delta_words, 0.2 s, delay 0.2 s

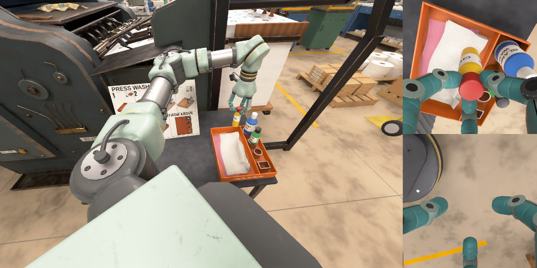R 441 395 -162, 1 100 -1, 72 -1 -70, 55, tips 0 -35 146, 31 18 146, -31 18 146. L 173 390 498, 0 100 1, 56 -1 83, 18, tips 0 20 146, 15 -9 145, -12 -8 145. Base. Head 49 48. Camera 597, 0 75 67, 100 0 0

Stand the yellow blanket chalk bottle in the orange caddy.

R right 0 close 1t500500500i501501500m500500500 L right 69 down 20 near 104 tipnear 1 open 4t500470481i467521471m534521469 B500500500
